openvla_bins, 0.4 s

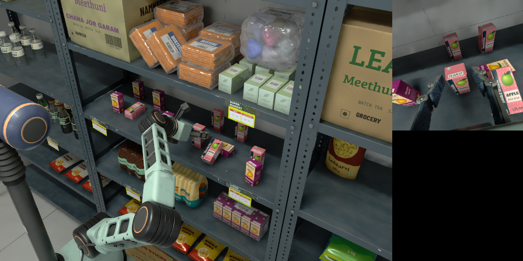R 3 3 1360, 48 8 87, 81 34 -48, 66. Base. Camera 2021, -1 -80 -59

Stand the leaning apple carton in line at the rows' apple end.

116 141 90 110 121 140 133 128 128 128
